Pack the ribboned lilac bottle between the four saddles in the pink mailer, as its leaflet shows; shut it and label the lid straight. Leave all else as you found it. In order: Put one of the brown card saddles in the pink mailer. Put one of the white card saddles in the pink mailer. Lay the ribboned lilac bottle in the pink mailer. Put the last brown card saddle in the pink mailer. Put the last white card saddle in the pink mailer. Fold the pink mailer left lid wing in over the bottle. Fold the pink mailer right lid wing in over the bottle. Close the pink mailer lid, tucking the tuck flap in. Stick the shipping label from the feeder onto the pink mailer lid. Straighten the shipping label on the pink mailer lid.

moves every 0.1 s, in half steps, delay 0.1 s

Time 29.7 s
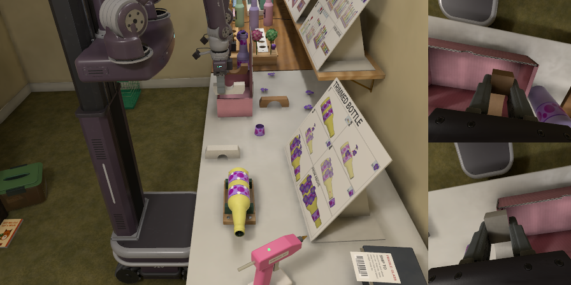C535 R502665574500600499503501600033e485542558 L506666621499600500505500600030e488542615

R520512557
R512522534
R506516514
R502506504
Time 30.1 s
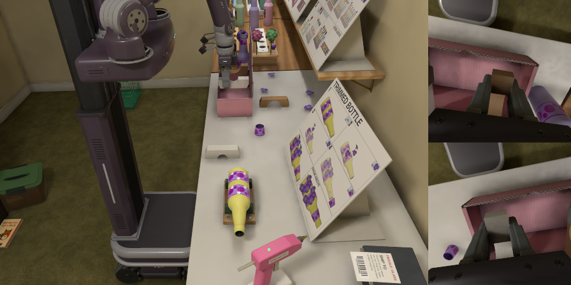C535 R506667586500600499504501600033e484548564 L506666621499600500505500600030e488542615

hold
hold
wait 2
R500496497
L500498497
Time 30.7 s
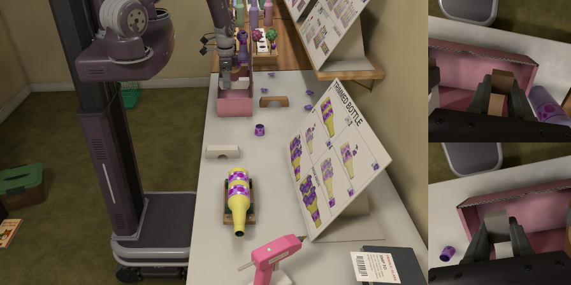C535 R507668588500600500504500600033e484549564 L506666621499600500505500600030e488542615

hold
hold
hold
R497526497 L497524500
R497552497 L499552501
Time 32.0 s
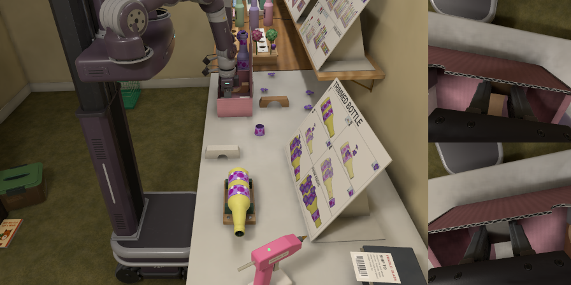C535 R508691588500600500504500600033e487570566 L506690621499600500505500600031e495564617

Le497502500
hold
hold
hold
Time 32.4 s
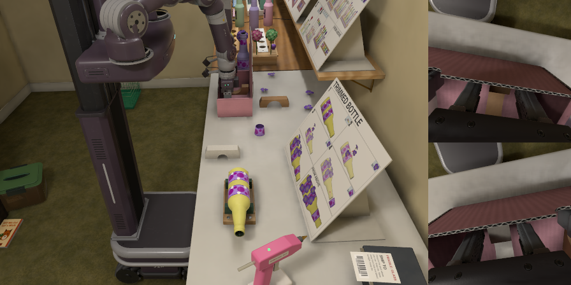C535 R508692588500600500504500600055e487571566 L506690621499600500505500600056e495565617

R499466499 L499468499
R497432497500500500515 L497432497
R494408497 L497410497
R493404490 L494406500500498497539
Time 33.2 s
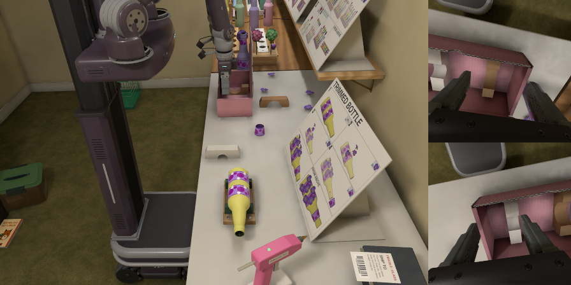C535 R505668578500600500504500600070e485548561 L505668626515599505502495600094e482544616

R478502383 L505496576497492442500e472522594
R478508380 L514496585498496441500e462540607
R477510382e537496444 L515496583500502445500
R475510380e542500441 L511500573501506449500
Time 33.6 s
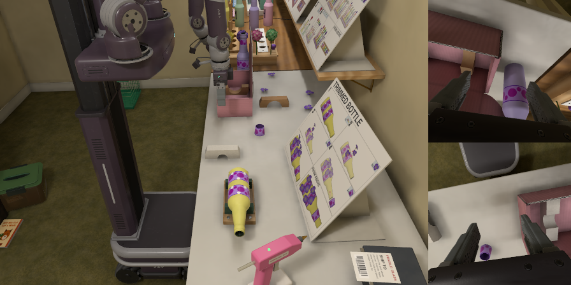C535 R501669554500600500504500600070e489543549 L506668642553585503496498600094e474548634

R475508378e548506429 L509504558502506458500
R477510379 L508510541500508465500
R478510380 L518510525499508475500
R478510383496500499500 L527512512498506484500
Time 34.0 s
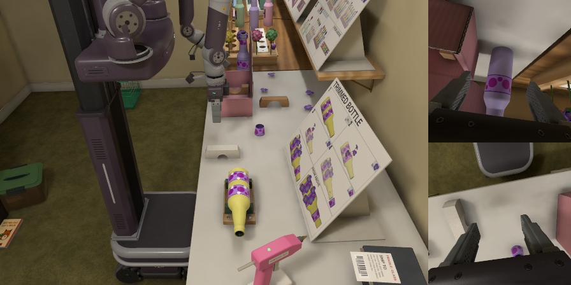C535 R496671532500600501504499600070e499544533 L509669652574568500501499600094e465561650

R480512393 L524508504498504493500
R483518407
R485526431 L500498500
R489532459
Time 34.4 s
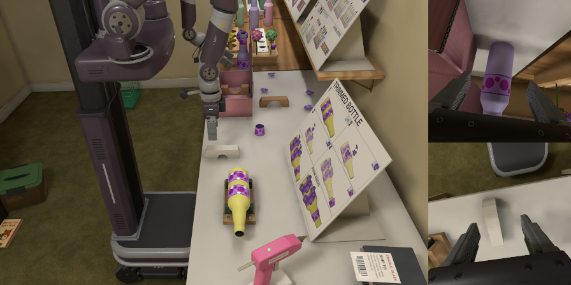C535 R492675508500600501504499600070e503548510 L513671654578562496505500600094e465566652

R494526480
R498512493
hold
L499498499
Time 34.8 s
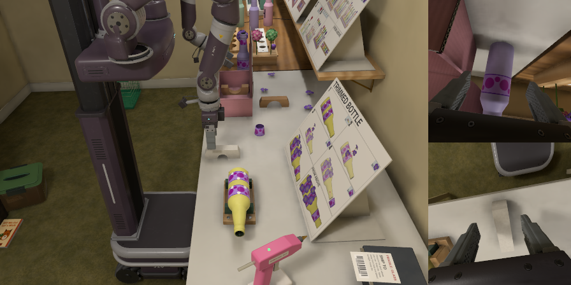C535 R491679505500600500504500600070e505553504 L513671654578562497505500600094e465566652

hold
L514500497
L535502495499500499500
R499500499 L549506494
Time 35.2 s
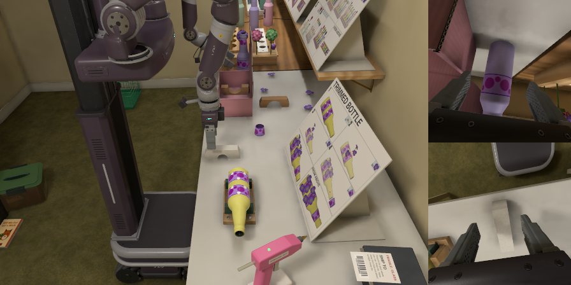C535 R491679505500600500504500600070e505553504 L516671654578562496505500600094e467567651

L554508496
L548508496
L540506496
L523504497
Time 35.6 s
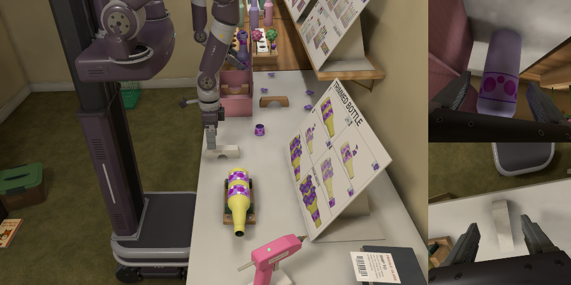C535 R491679505500600500504500600070e505553504 L526673654578562496505501600094e474569648

L510500498
hold
L499496499500500500460
L497498500500500500460
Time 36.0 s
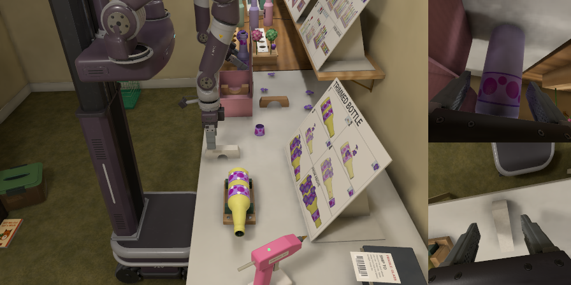C535 R491679505500600500504500600070e505553504 L529674653578562496505500600092e477570647

L497498500500500500460
L499500499500500500490
L499500499501500501490
L499500499501500501490
hold
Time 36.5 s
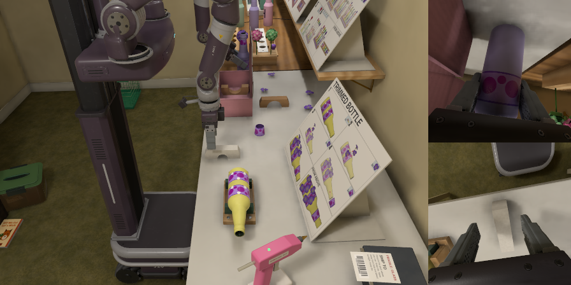C535 R491679505500600500504500600070e505553504 L529674653578562496505501600061e477570647

hold
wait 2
L496466499503500500500
L493430499507500504500
L480410498519500515500
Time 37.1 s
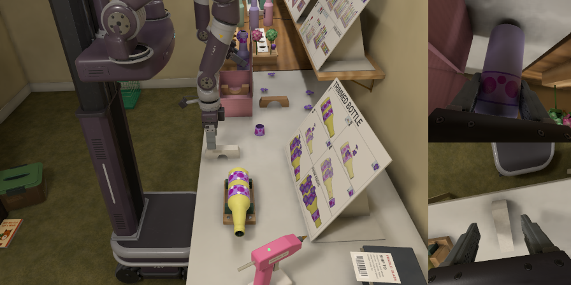C535 R491679505500600499504501600070e505553504 L529669653578563497504499600061e477568647

L463408495532502527500
L453420491541506538500
L449432490542510545500
L449434487535514550500
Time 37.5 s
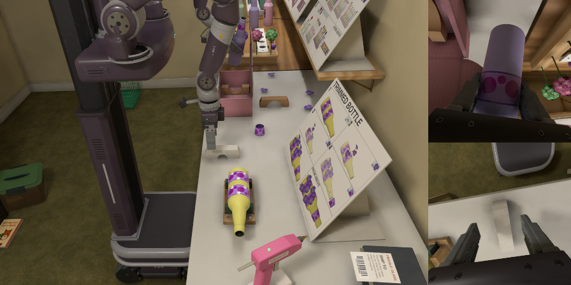C535 R491679505500600500504500600070e505553504 L521652653562578513510476597061e473543635

L450430483528518552500
L458430474514524546500
L467432468502528538500
L468440470500530535500
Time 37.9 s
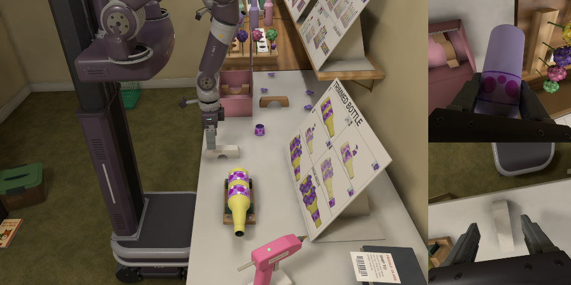C535 R491679504500600500504500600070e505553504 L511637649535591520534468588061e464526620

L465458459504534540500
L459482445510542542500
L454508432517546541500
L456532428521548536500e520528453
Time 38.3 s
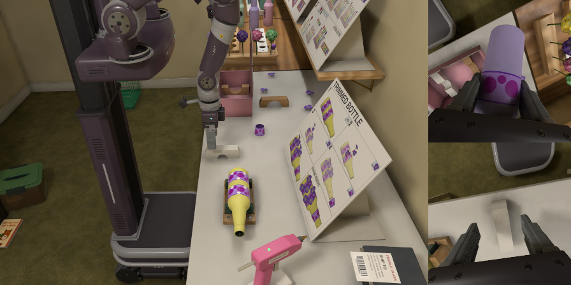C535 R491679505500600499504501600070e505553504 L504631639513597519564478574061e467513616

L465548429524550533500e550538453
L480560431526552530500
L504562435529550525500
L521560440529548519500
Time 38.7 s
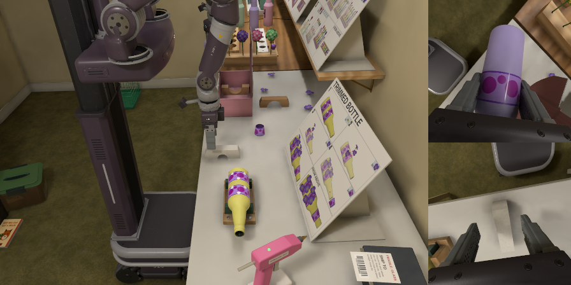C535 R491679505500600500504500600070e504553504 L499642625499593537590485541061e474521605

L538556448527544515500
L550554456524540512500
L551550463521534509500
L544548470519528507500
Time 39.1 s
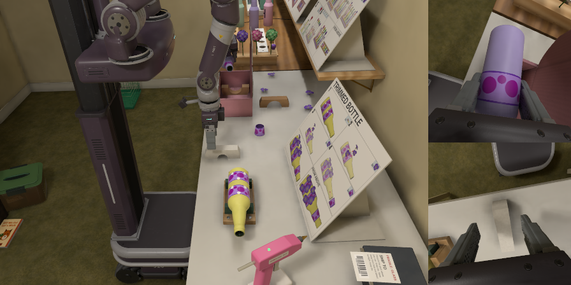C535 R491679504500600500504500600070e504553504 L508654614503584555599491509061e486538589

L531544479513518504500
L517536488506510503500
L507518496
L503504500500502500500
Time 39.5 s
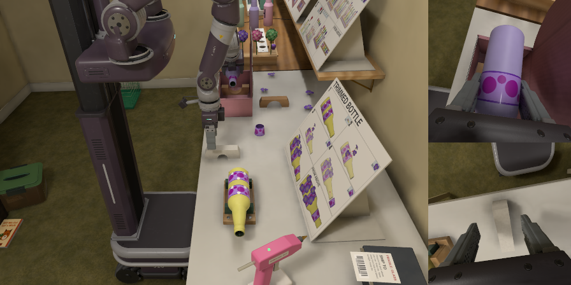C535 R491679504500600500504500600070e504553504 L514663610507579561600494496061e492551581

L499498501
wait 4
L499498501
hold
hold
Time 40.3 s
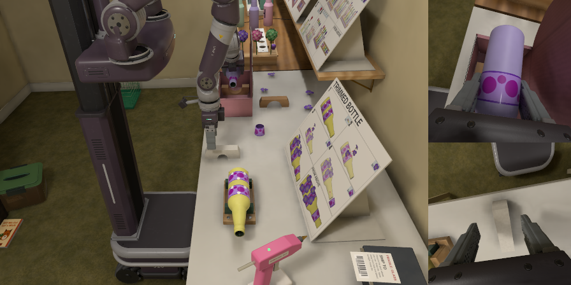C535 R491679504500600500504500600070e504553504 L514663610507579561600494496061e492552581

L499500501
L503522506
L507546510501502499500
L506562508
L503566503499502499500
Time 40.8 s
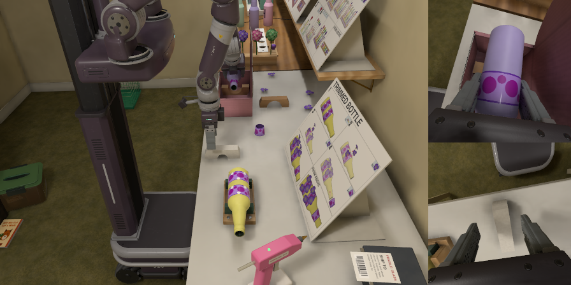C535 R491679504500600500504500600070e504553504 L515667611507579561600494496061e494557581

L500560500
L497552500
L497542500
L500534500500500500517
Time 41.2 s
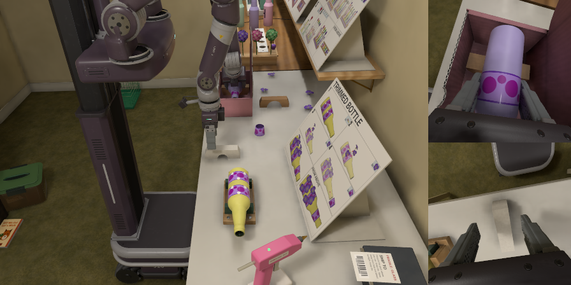C535 R491679504500600500504500600070e504553504 L516682612508579561600494495061e497569581

L500520500
hold
hold
hold
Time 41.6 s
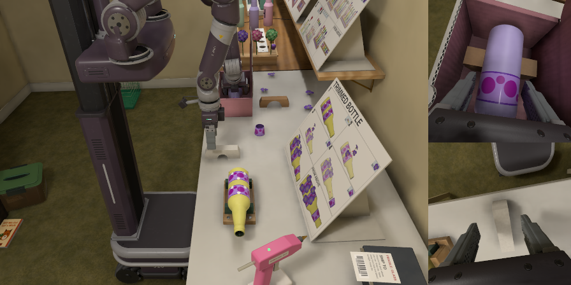C535 R491679504500600500504500600070e504553504 L516687612508579561600494495078e497574581

hold
L497464500
L497428500499500499492
L494406492498498496500
L487402479497494489500
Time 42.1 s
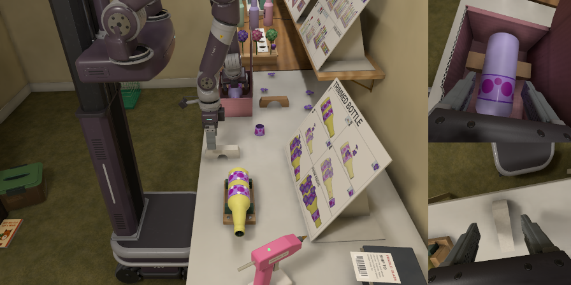C535 R491679504500600500504500600070e504553504 L516679612508579561600493495070e496567581

L476418447492484473500
L465440418485476461500
L459458398477470454500
L460466394472466454500
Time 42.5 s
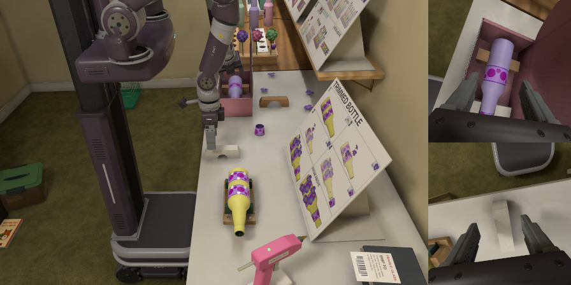C535 R491679504500600500504500600070e504553504 L513664604516580558598479503070e485550576

L470466395465464459500
L486460399461462463500
L510450402460460473500
L534440406457456481500
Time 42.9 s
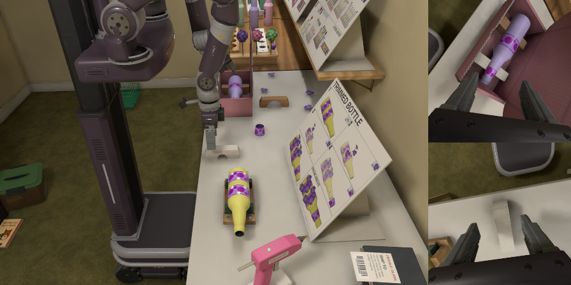C535 R491679504500600500504500600070e504553504 L506656581531584545581452533070e469542571

L559438421460454490500
L579442437465452497500
L598462458468450502500
L608486476472448504500
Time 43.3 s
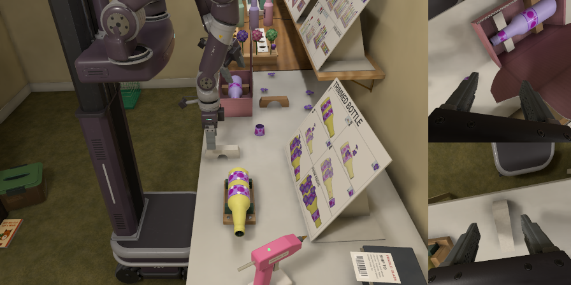C535 R491679504500600500504500600070e504553504 L515644563530591530558458569070e471534572

L610516497477450503500
L606540513482454502500
L600554528483458503500
L592562540485464505500
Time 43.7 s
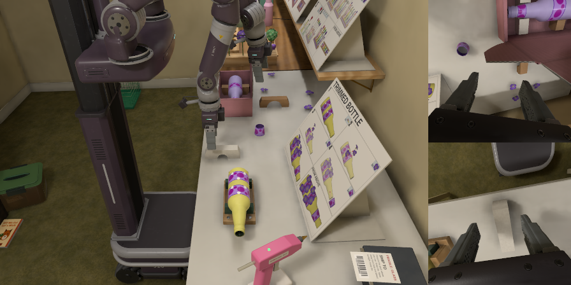C535 R491679504500600500504500600070e504553504 L541645559516597520525476594070e489541573

L581566551485472505500
L570570563483478506500
L554568576480488509500
L539568584478498509500
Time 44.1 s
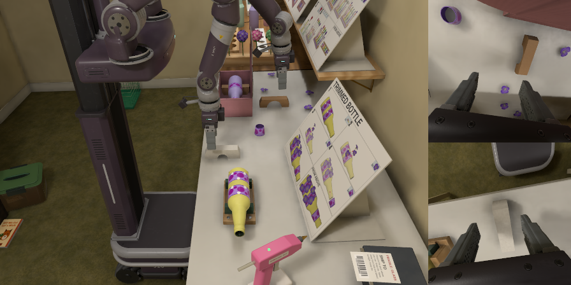C535 R491679504500600500504500600070e504553504 L559659569506599512503488599070e504558580

L528566578483504506500
L519562567492504503500
L510554545
L504546525501502499500
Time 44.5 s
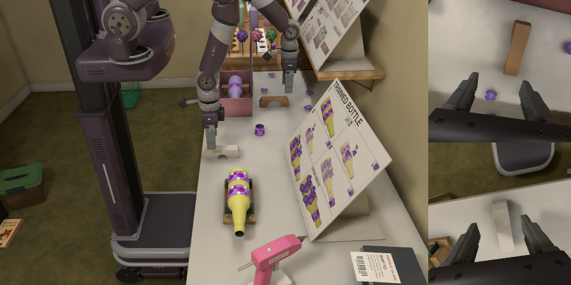C535 R491679505500600500504500600070e504553504 L566673586499600500504501600070e512573592

L500528511
hold
hold
hold
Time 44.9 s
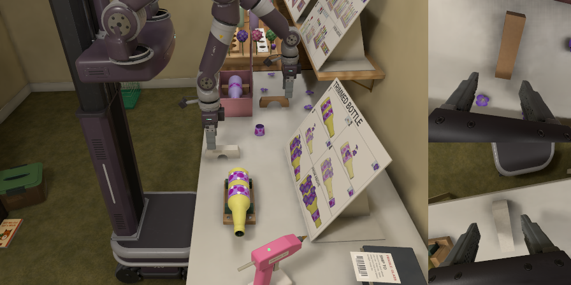C535 R491679504500600500504500600070e504553504 L567679589499600500504500600070e513580594

R493526502 L493522507
R490554505 L489546512
R490558505 L489554509
R496546502 L496544504
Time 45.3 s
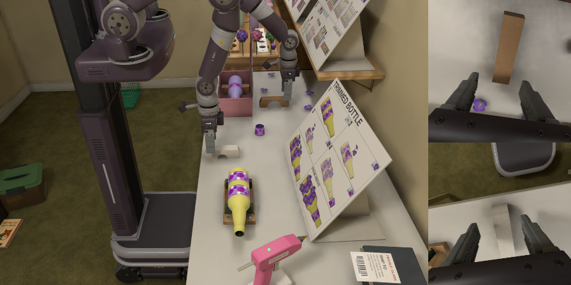C535 R490685505500600500504500600070e506560505 L566684590499600500504500600070e513584595

R497524500 L497524500
R497506500
hold
R499498501500500500460 L496498502500500500460
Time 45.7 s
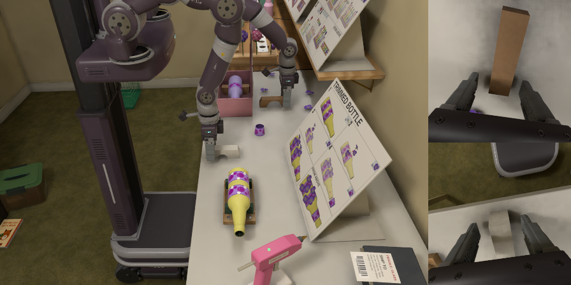C535 R490692505500600500504500600070e506567505 L566690591499600500504500600070e512590595

R500498500500500500460 L499498501500500500460
R500500500500500500460 L499498501500500500460
R500500500500500500469 L497498500500500500470
L497498500
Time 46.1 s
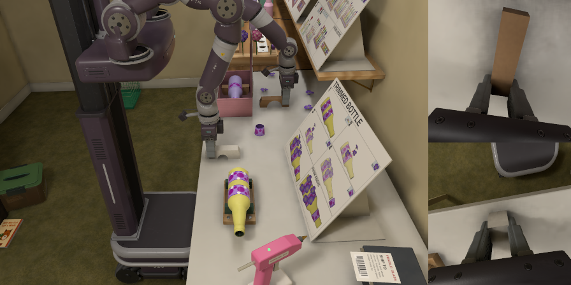C535 R490692505500600500504500600029e506567505 L566690591499600500504500600030e512590595

hold
hold
R497474500 L498462493
R499446501 L498428479
R506428503 L496422441
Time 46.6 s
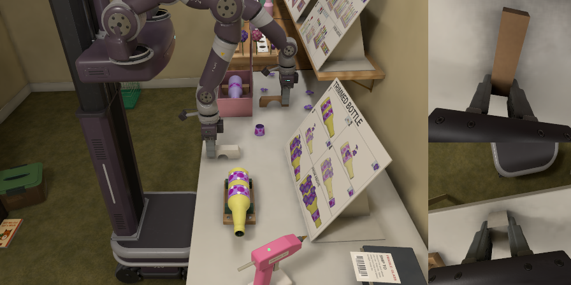C535 R490690505500600500504500600029e506565505 L566688590500600500504500600029e512587595

R514426505 L490440403
R530440509 L490456380
R543458513 L487470374499500501500
R543472513 L475476375
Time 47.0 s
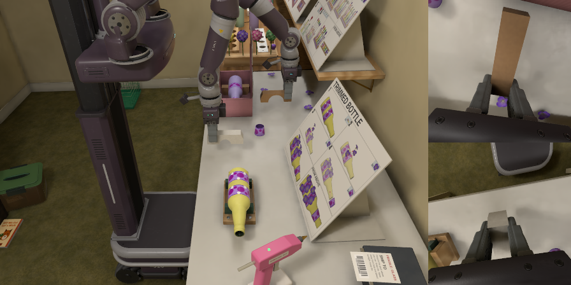C535 R494675506500600500504500600029e503549507 L565675572500600501504499600029e511576584

R531478510e497486506 L463476379e485476431
R516486507 L436470399
R503494503501500499500 L410464420
L388462455499498501500
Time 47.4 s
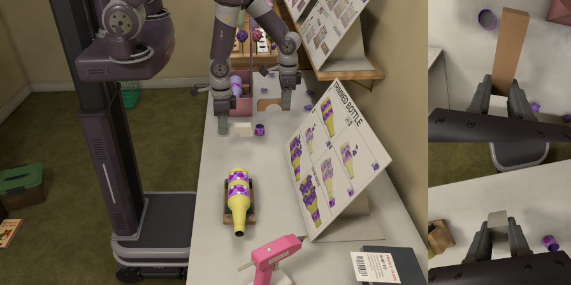C535 R501671508500600500504500600029e503543509 L557670547500600501504499600029e507570570

L379462485
L377464513
L381466536500498503500
L396474567
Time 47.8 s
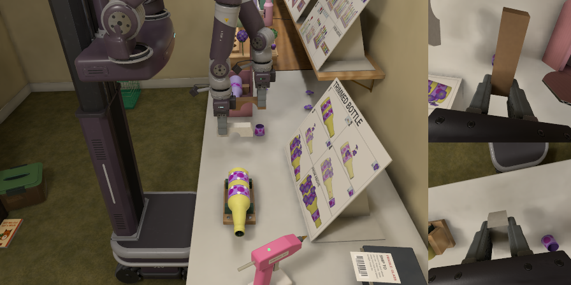C535 R501671508500600500504500600029e503543509 L533663542501600500504500600029e496551565

L416482594
L438490615
L454496624
L464502628503500500500
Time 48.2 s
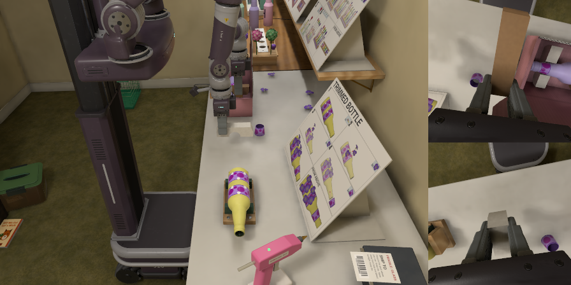C535 R501671508500600500504500600029e503544509 L516659556500600499503501600029e489539574

L468504627
L471502618503502500500
L473502604
L478502581503502500500
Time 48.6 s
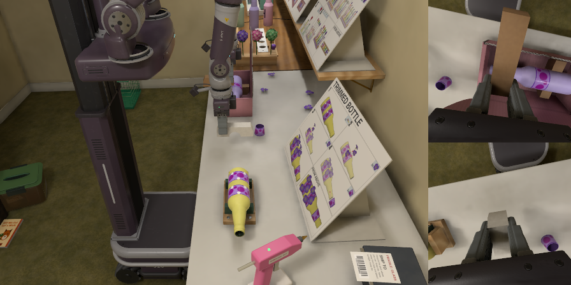C535 R501671508500600500504500600029e503543509 L508659585499600498504502600029e489535590

L480500559
L488498533
hold
hold
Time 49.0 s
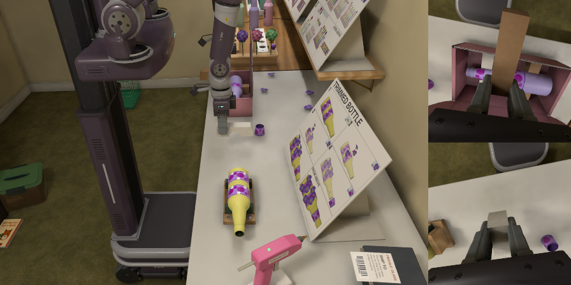C535 R501671508500600500504500600029e503543509 L505660597499600499504501600029e489535599

hold
hold
hold
R499500501
hold
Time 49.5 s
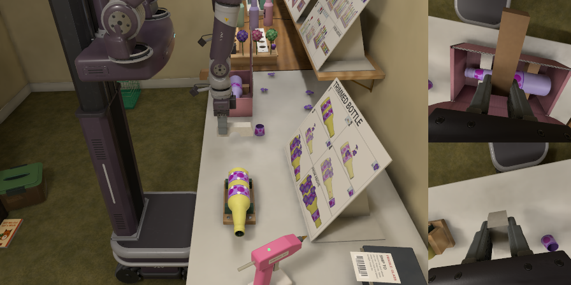C535 R501671508500600500504500600029e503543509 L505660598499600500504500600029e489535599

hold
hold
B498503500
R497498500 B493510500
B486520499
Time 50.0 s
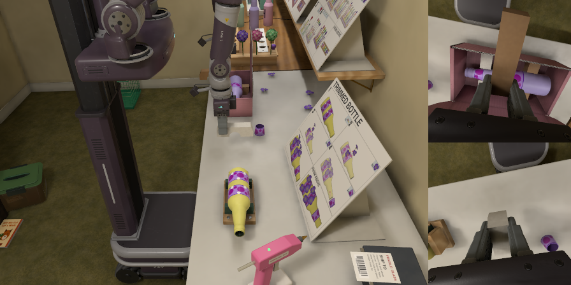C535 R501671508500600500504500600029e502544509 L505660598499600500504500600029e489535599

B479530499
B473539499
B468545499
B464550499
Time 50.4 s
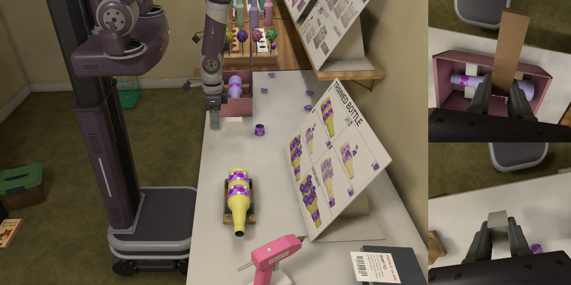C535 R493671520500600500505500600029e494543522 L497660610499600500505500600029e481535612

B463552499
B463552499
B465549499
B469544499
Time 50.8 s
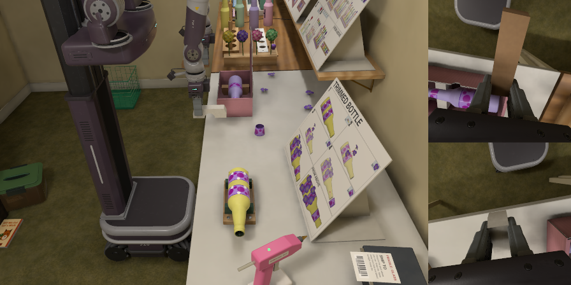C535 R478671543500600500505500600029e480544544 L482660633499600499505501600029e466535634

B474538499
B479529500
B486519500
B494509500
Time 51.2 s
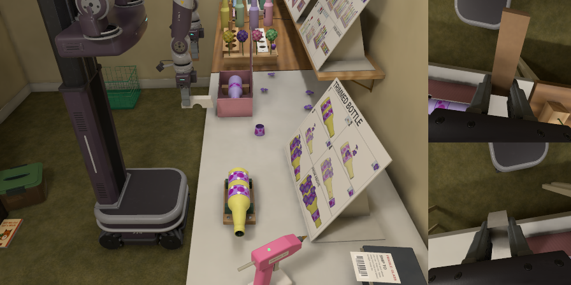C535 R468671559500600500505500600029e469544560 L472660649500600499505501600029e456535651

hold
hold
hold
hold
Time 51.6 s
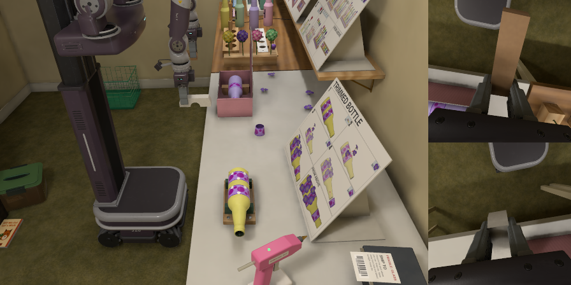C535 R466671562500600500505500600029e467544563 L470660652499600500505500600029e454535653

hold
hold
hold
hold
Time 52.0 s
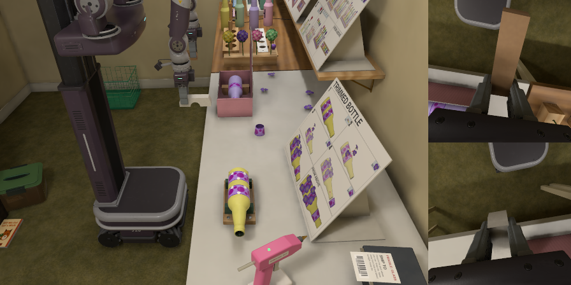C535 R465671562500600500505500600029e467544563 L470660652499600499505501600029e454535653

R527480515 L504498496500514500500
R558462532 L508498491500528500500
R581462551 L514500485500542500500
R594474564 L518500481499554499500
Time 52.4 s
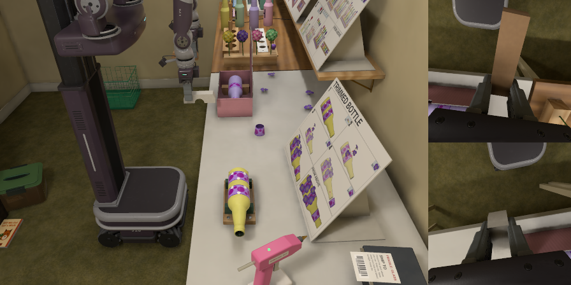C535 R472667565500600500505500600029e467540566 L471660651499600500515500599029e455535652

R602486569 L523500478499560499500
R601492571501500499500 L523500478500562500500
R590494565 L523498478500564500500
R577496556 L523498478499564499500
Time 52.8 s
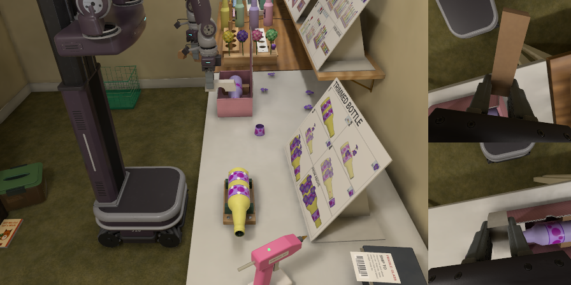C535 R493664579499600499505501600029e468541576 L476660647499600500555501583029e456536649

R553510540 L522500477499566499500
R530524523 L522498477500566497500
R512520508 L522498477500564497500
L522500477499564499500
